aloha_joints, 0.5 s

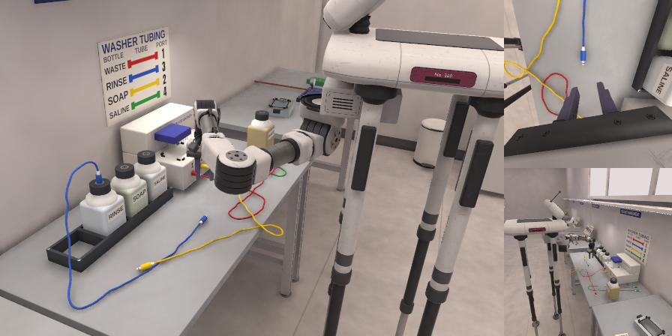R joints -68 90 84 132 -94 -96 17, 594 17 148, 0 3 -100, 99 14 1, 34. Torso joints 656. Base. Camera 157 1217 823, 20 -87 -45, -97 -25 4
[-1.184, 1.577, 1.466, 2.311, -1.633, -1.669, 0.302, 0.30, 0.656, 0.000, 0.000, 0.000]

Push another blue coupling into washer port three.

[-1.366, 1.503, 1.605, 2.348, -1.491, -1.591, 0.742, 0.30, 0.656, 0.000, 0.000, 0.000]
